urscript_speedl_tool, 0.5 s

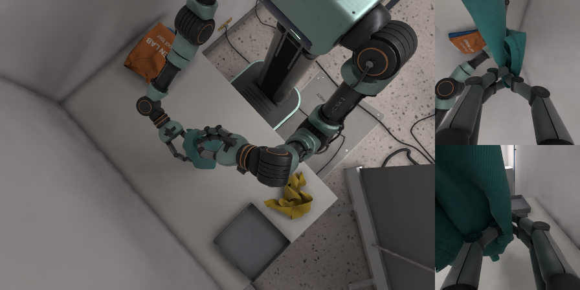R -95 1113 75, 61 24 -76, -78 0 -62, 0, tips 0 -8 147, 12 6 147, -12 6 148. L -40 811 101, -71 62 34, -63 -33 -71, 0, tips 0 3 145, 12 -6 148, -12 -7 145. Base. Camera 1322, 0 99 10, 100 0 0

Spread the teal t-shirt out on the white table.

speedl(in_tool([0.000, -0.008, -0.044, -0.05, -0.04, 0.01]), a=5) # right
rq_move(255) # right
set_thumb([0.000, 0.000, 0.000]) # right
set_index([0.000, 0.000, 0.000]) # right
set_middle([0.000, 0.000, 0.000]) # right
speedl(in_tool([0.005, -0.009, -0.014, 0.02, -0.01, 0.03]), a=5) # left
rq_move(255) # left
set_thumb([0.000, 0.000, 0.000]) # left
set_index([0.000, 0.000, 0.000]) # left
set_middle([0.000, 0.000, 0.000]) # left
set_base([0.000, 0.000, 0.000])
